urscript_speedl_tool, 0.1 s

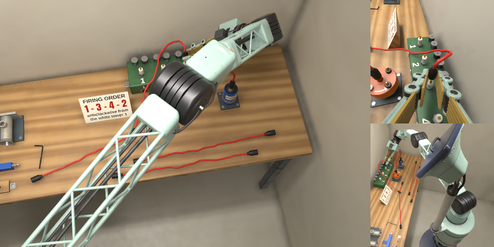R 14 1267 789, -72 68 14, 17 -3 99, 19. Base. Camera 1438, 0 93 37, 100 0 0

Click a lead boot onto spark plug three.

speedl(in_tool([-0.042, 0.002, 0.037, 0.00, 0.00, 0.00]), a=5)
rq_move(255)
set_base([0.000, 0.000, 0.00])
